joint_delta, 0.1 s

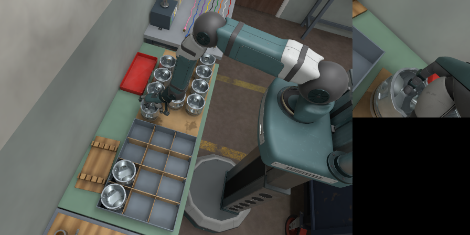R joints 13 83 93 -31 -7, 558 -106 81, -4 -6 -100, 99 -14 -3, 81, tips 15 -1 124, 21 65 125, 4 125 121. Torso joints 959. Base. Camera 391 491 1069, 3 -51 -86, -96 -27 12

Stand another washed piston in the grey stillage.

R500508494493499500t500500500i500500499m500500500
